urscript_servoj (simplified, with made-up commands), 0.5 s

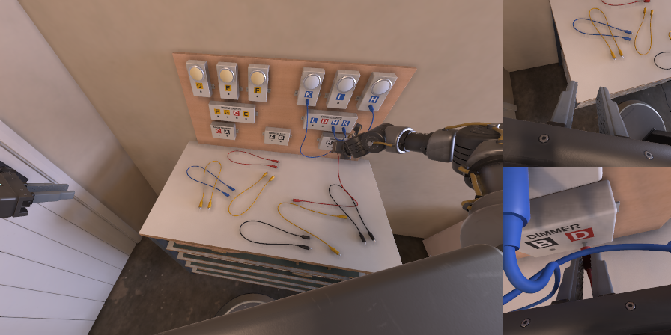R joints 73 57 -107 76 -25 -27 123, 650 -552 121, 61 -24 -76, -37 -93 0, 11. L joints 39 77 -25 118 -67 7 79, 488 391 337, 44 -50 -74, -75 -67 0, 25. Torso joints 876. Base. Head -13 50. Camera 125 -17 747, 63 -14 -77, -22 -98 0
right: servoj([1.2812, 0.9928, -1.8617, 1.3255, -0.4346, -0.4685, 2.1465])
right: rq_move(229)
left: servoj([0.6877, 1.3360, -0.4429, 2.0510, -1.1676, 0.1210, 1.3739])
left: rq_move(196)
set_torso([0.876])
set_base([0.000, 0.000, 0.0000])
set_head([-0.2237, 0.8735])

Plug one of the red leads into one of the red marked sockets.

right: servoj([1.2775, 0.9521, -1.8516, 1.2304, -0.4391, -0.4152, 2.1303])
right: rq_move(254)
left: servoj([0.7003, 1.3227, -0.4476, 2.0429, -1.1819, 0.1157, 1.3723])
set_base([0.000, 0.000, -0.0005])
